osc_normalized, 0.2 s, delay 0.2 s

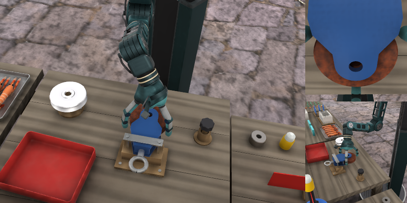R 320 269 78, 0 0 -100, 3 -100 0, 136, tips 0 -77 153, 66 38 152, -66 38 152. Base. Camera 806 655 823, -54 -42 -73, -67 74 6

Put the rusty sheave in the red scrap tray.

[0.000, 0.000, 0.000, 0.000, 0.000, 0.000, -0.53, 0.000, 0.061, 0.006, -0.053, -0.027, 0.000, 0.053, -0.033, 0.000, 0.000, 0.000, 0.000]
